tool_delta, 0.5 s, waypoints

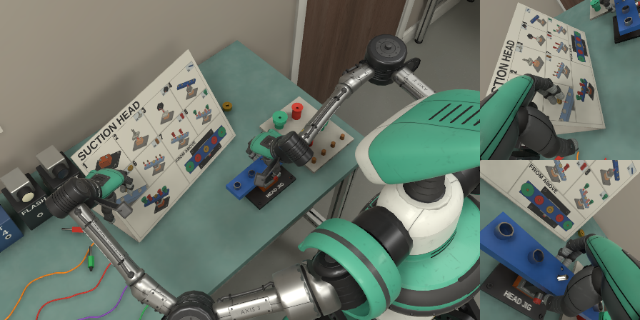R 61 1149 764, 14 98 14, -70 0 71, 51, tips 15 13 124, 24 79 125, 6 79 125, -10 43 56, -22 42 51. L -280 1047 588, 0 100 1, -29 0 -96, 65, tips 15 -7 125, 24 -87 126, 7 -87 125, -10 -41 66, -21 -39 59. Base. Camera 2099, 0 83 56, 100 1 0

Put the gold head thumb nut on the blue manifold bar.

R484504473500500501514t500494500i500507500m500507500r500497509l501498506 L501500499500500500501t500500500i500500500m500500500l500500500 B500500500
